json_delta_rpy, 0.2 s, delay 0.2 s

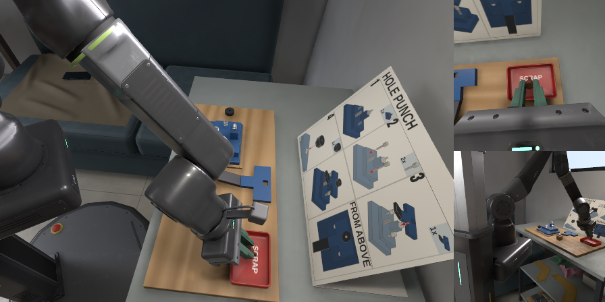R 445 -409 834, 41 -28 -87, -56 -83 0, 13. Camera 312 -538 1346, 33 55 -77, 87 -48 3

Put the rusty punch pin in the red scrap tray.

{"arm": {"position": {"x": -0.1, "y": 0.0, "z": -2.0}, "rotation": {"roll": 0.0, "pitch": -0.4, "yaw": 0.0}, "grip": 0.27}}
